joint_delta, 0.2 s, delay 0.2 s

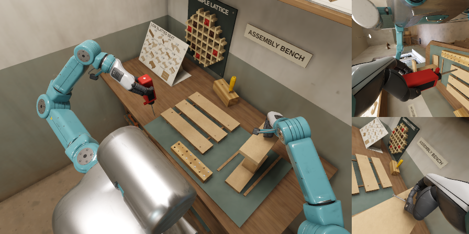R joints 99 31 -67 90 70 -76 32, 593 -94 318, 9 9 -99, 90 43 12, 0, tips 18 41 106, 19 55 107, 7 44 68. L joints 114 91 -56 116 138 -76 -82, 358 309 452, 76 -21 -61, 27 96 0, 36, tips 17 -21 124, 23 -72 126, 7 -72 125. Torso joints 311. Base. Camera 22 -173 959, 46 45 -77, 70 -72 0

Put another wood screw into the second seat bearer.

R513493500494504488492500t500497500i499502500m500499501 L501500501500500499501485t503464487i498520494m499519493 B500500500
